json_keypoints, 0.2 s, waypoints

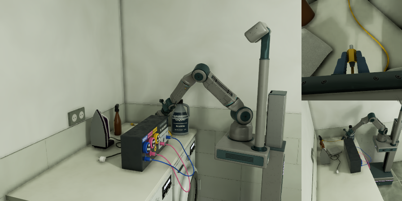R 681 -12 117, 64 -26 -73, -39 -92 -1, 20. Base. Camera -275 1765 698, 49 -85 -20, -87 -49 -2
{"arm": {"points": [605.1, 19.4, 204.0, 689.1, 6.9, 117.0, 673.6, -30.1, 116.6]}, "base": [0.0, 0.0, 0.000]}

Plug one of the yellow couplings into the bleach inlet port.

{"arm": {"points": [596.0, 19.7, 223.5, 674.4, -4.1, 135.2, 666.0, -22.5, 135.0]}, "base": [0.1, 0.0, 0.000]}
